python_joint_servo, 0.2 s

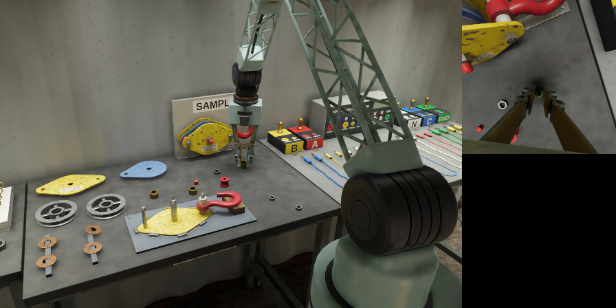R joints 97 46 102 0 32 22, -69 -779 32, 0 0 -100, -87 50 0, 21. Torso joints 147. Camera 520 376 694, -38 -82 -44, -91 42 1
arm.servo_j([1.698, 0.800, 1.784, 0.003, 0.557, 0.392])
arm.gripper.move(0.021)
torso.move(0.147)

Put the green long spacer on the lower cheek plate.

arm.gripper.move(0.009)
